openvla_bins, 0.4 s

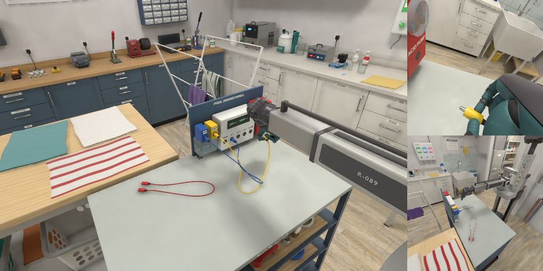R 285 25 1083, -15 72 68, 96 -5 26, 0, tips 18 36 104, 19 58 104, 7 33 70, -7 29 64, -17 31 56. Base. Camera 708, -4 -85 -53

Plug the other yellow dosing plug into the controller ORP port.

104 131 170 123 69 98 1 128 128 128 128 128 128 128 128 128 128 128 128 128 128 128 128 128 128
